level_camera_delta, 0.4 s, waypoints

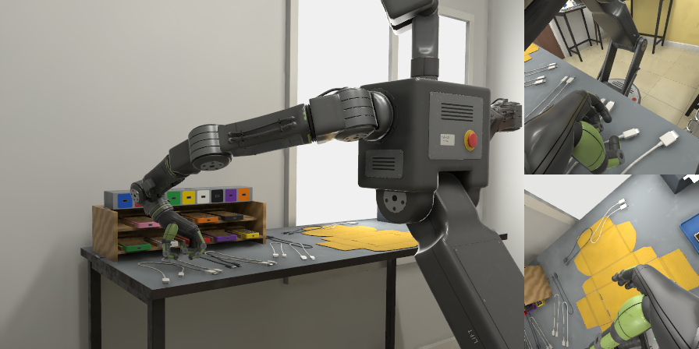R 461 33 1801, -72 42 -55, -5 77 64, 96, tips 15 -12 123, 21 106 124, 4 106 125, -13 107 122, -28 104 102. L -192 273 1233, 4 88 -47, -100 0 -9, 12, tips 18 -27 107, 18 -66 108, 6 -43 74, -10 -40 66, -22 -39 59. Base. Camera 303, 0 5 100, 100 -1 0

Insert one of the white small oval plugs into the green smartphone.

R500500500 L498532473501503500501t500500500i500500500m500500500r500500500l500500500 B500500500
